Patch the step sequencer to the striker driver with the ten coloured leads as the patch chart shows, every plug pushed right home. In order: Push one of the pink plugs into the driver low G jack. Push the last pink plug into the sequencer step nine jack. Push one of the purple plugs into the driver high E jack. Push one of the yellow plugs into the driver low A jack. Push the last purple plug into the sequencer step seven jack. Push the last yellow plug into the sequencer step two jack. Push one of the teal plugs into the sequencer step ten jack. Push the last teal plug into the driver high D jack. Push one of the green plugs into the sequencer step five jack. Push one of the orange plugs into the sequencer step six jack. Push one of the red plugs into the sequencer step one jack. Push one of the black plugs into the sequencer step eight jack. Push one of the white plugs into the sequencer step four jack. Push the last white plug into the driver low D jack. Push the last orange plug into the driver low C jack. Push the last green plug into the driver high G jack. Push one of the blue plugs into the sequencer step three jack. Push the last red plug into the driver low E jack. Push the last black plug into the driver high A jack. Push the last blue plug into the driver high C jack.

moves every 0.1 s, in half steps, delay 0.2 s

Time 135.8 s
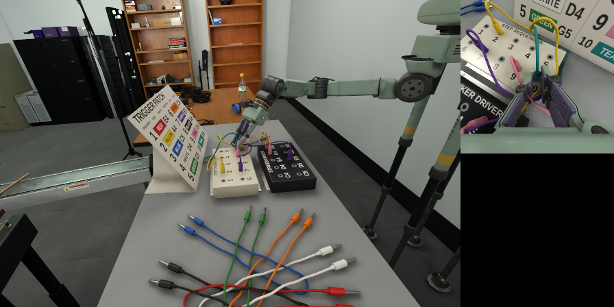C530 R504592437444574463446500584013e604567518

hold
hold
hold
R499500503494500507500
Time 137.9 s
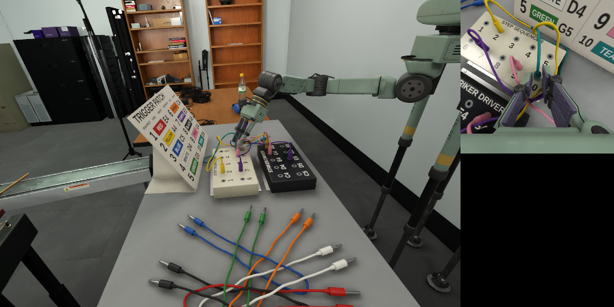C530 R504590437449579466445500583018e602563516

R500502500500500500482
hold
hold
hold
hold
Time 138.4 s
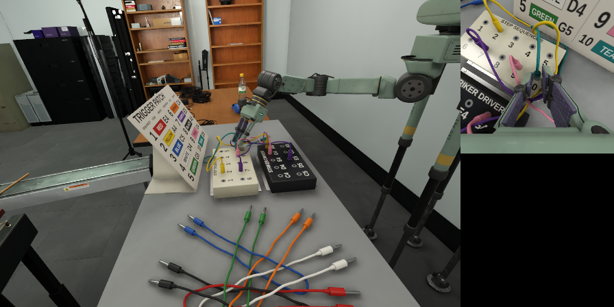C530 R504590438449579466445501583014e602563515

hold
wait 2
R500506500
R500512500
R500520500
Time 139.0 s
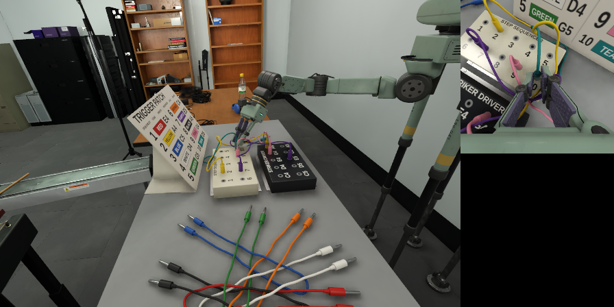C530 R504590438449579466445500583013e602563515

R500528500
R500534500
R500534500
R500530500
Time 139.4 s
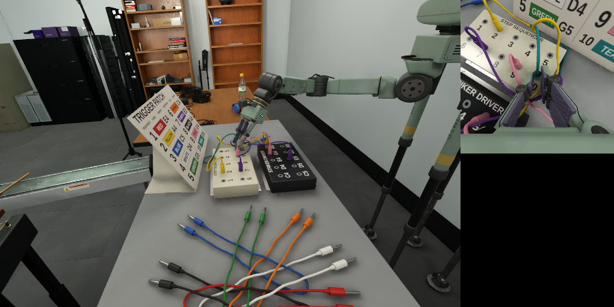C530 R504592437448578466445500583013e602564516

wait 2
R500514500501500497500
R500502500500500500510
R501500502500500500508
hold
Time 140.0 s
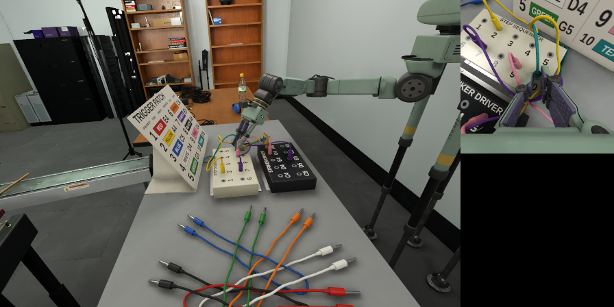C530 R504592437447578466445499583013e603564517

hold
R501502502
R509490505
R518474512
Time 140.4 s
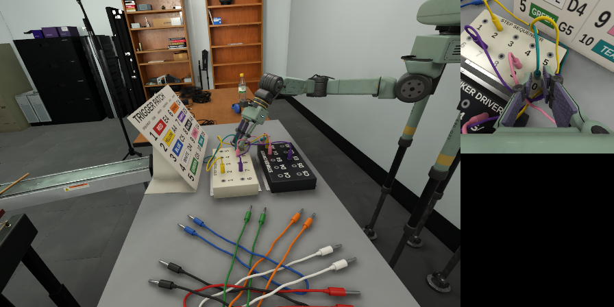C530 R504592438447577465445499583020e603564517

R528456521
R537444526
R533440523
R528438521501500497500
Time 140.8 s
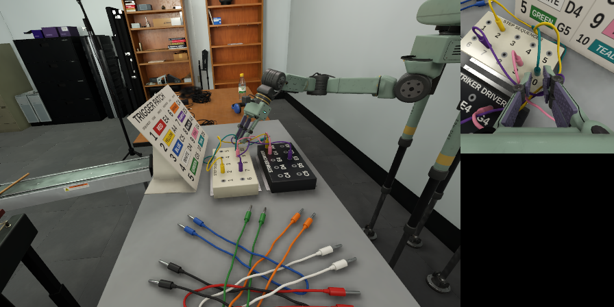C530 R508587440447578466445499583021e605562520

R523422519508500493500
R524402523517500484524
R526404526532500472500
R526420533545502462500
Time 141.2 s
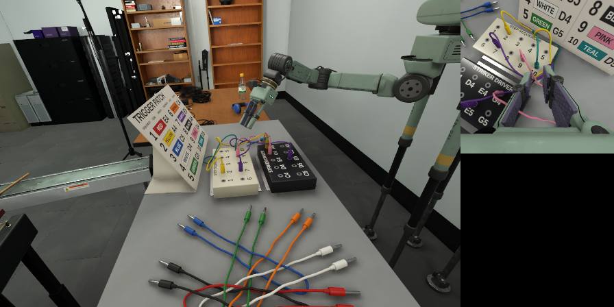C530 R514571445449580468445498584021e607550522

R532452543550502458500
R540482555552502457500
R546522570552502457500
R548554571552502457472
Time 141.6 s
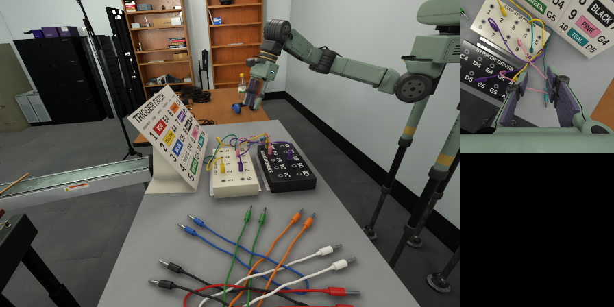C530 R520558451469594490444490583040e603533511

R544582566549502461500e492488469
R538596556545502462500e486500467
R530604546542502466500e482508460
R522610532537502468500e476518451
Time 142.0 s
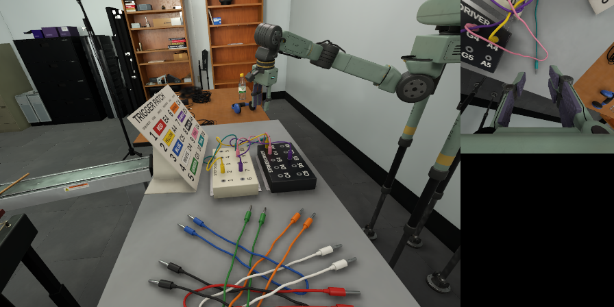C530 R530569466501596528440478577037e600527502

R513600521526500479500e480518461
R506582510513500490500e485524480
R504558505506500498500
R501540502
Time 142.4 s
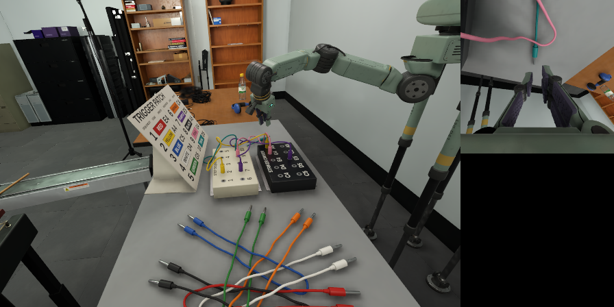C530 R534590472519586548436474572017e596531494

R500520500
R500508500
hold
hold
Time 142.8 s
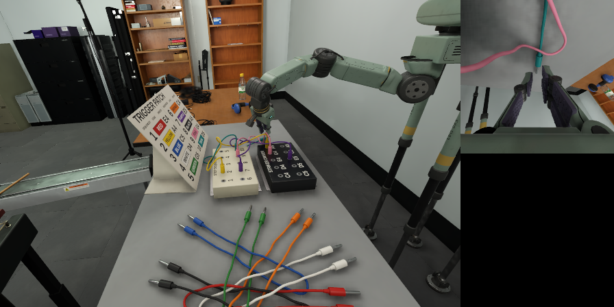C530 R535597472520585549436473572017e596534495

hold
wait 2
R487516501500512500500e492508480
R477530503500522500500e485516463
R480534504500518500500e488516470
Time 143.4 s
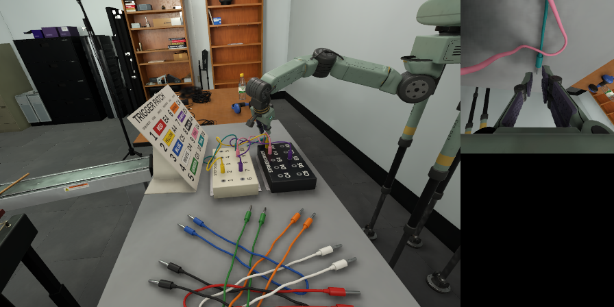C530 R535597472520585549437473573017e596534495

R489528505
R498522505
R497516503
R497512503
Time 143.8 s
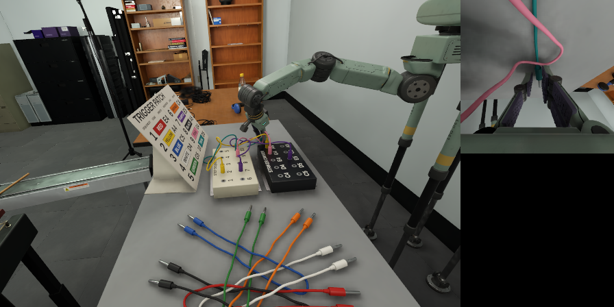C530 R531604473525585546444473579017e593537489

R498510501
hold
R501508502499500498483
R499508503
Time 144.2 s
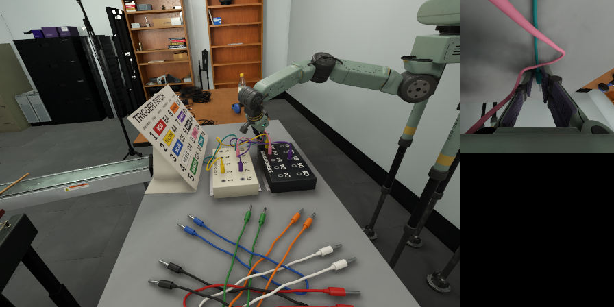C530 R531605474525585547445473579017e593538489

hold
hold
hold
hold
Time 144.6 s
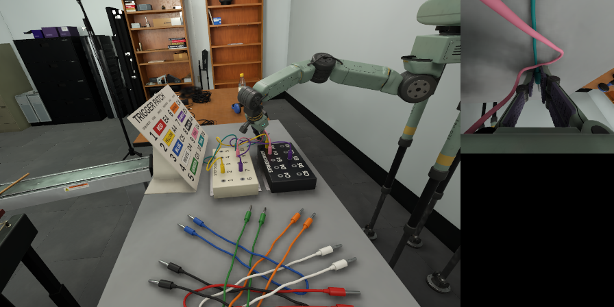C530 R531605474525585546445473579012e593538489

hold
hold
R500502500500500500500
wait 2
R500504500
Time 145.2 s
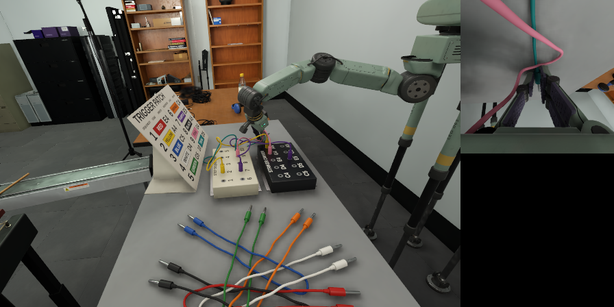C530 R531605474525585547445473579010e593538489

hold
hold
R501508502499500498512
hold
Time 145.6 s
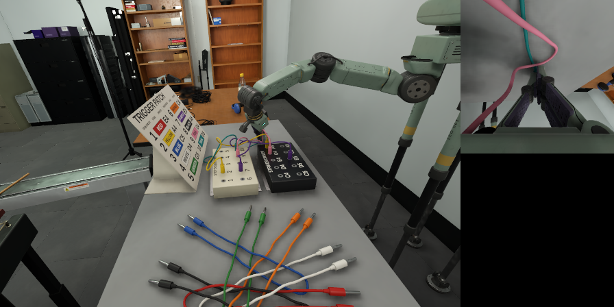C530 R531604474525585547445473579000e593538489

hold
hold
hold
R501496497
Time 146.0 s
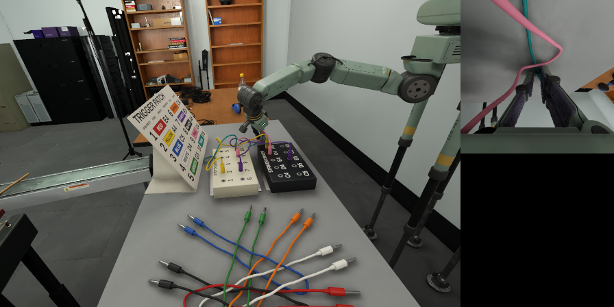C530 R531605474525585546445473579018e593538489

R504490494
R505476491
R507464491
R506464493
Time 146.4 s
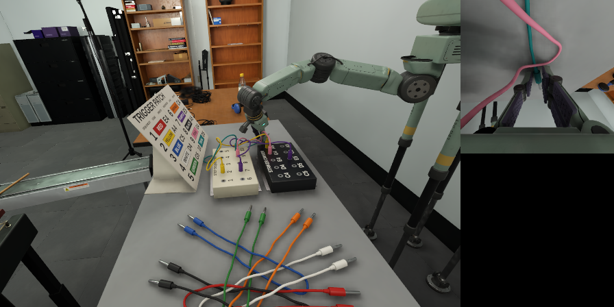C530 R531604473525585546445473579018e593537489

R505474496
hold
hold
R500500500
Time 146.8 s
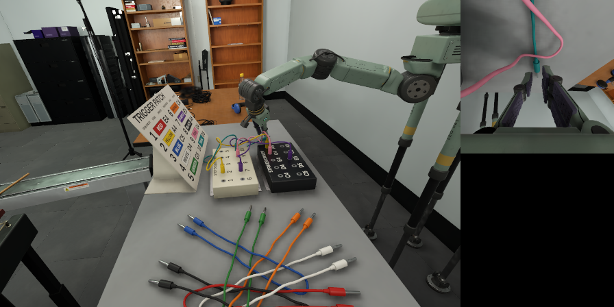C530 R532598472525585546445473579018e594534489

hold
hold
R510506509500496500500
R520514518500492500500
R525518524500490500500
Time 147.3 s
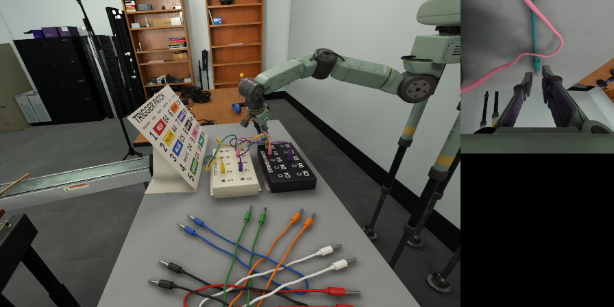C530 R533598472525585547444473578018e594534490

R522518521500490500500
R512522514
R502524510
R496522506
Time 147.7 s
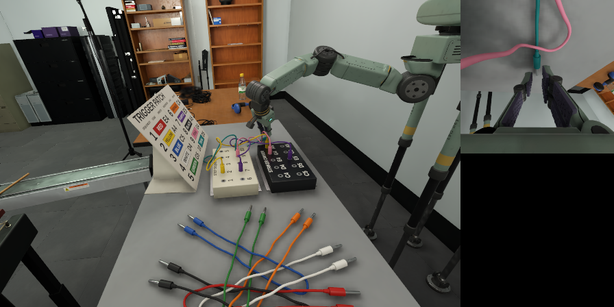C530 R537601476521585548439473575018e597532497

R497518503
R499510503
R498506501
R491502493
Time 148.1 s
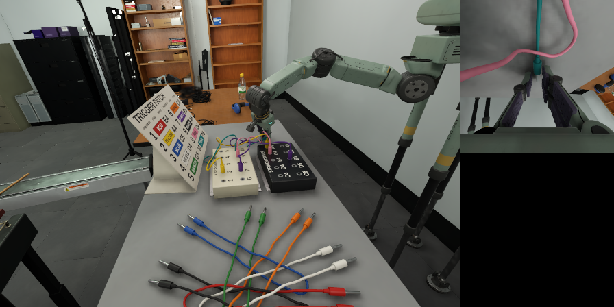C530 R537605477522585548439473575018e596534497

R483502485
R479500480
R480502482
R487502488
